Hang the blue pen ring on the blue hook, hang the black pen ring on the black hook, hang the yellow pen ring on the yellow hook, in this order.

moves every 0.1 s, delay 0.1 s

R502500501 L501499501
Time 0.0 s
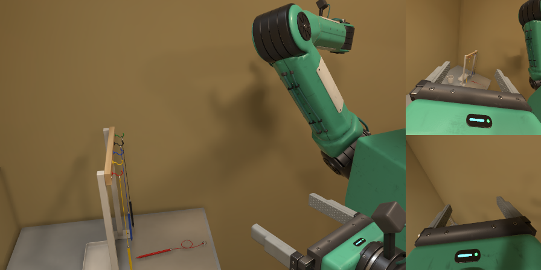C527 R553564550421506560561508579110e541542446 L527589361440507580580502560110e584666278

R497503500500499499500
R490508498499499498493
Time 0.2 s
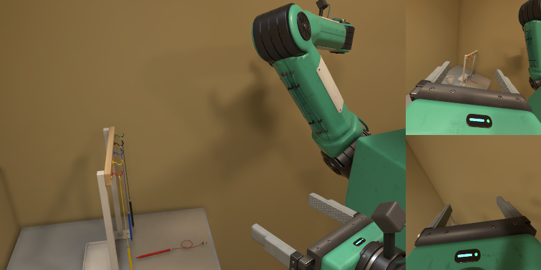C527 R553564550421507560561508579110e541542446 L527589361440507580580502560110e584666278

R481515496498498495500
R472522494497496493493 L501500500
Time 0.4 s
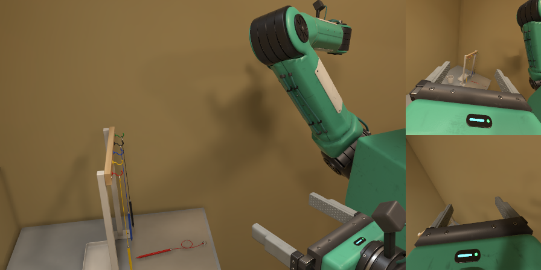C527 R550566549420509559560507580103e540543446 L528589361440507580580502560110e584666278

R466527493497495492500
R462530492497494491494
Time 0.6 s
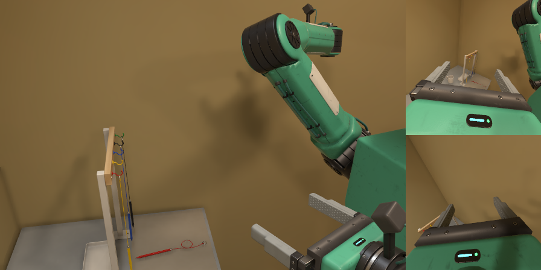C527 R543572548419515556558506581096e535547444 L527589361440507580580502560110e584666278

R460532492497494490500e478525486
R460532492497494490494e480526485
